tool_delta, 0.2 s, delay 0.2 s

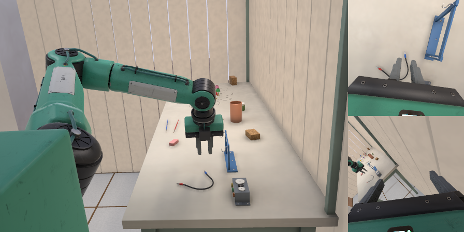R 227 228 116, 48 36 80, 75 31 -59, 110. L 63 422 885, 1 95 31, 100 0 -4, 22. Camera 1315, -3 32 95, 100 8 0

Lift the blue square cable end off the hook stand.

R500500500500500500500 L490497554505489483500
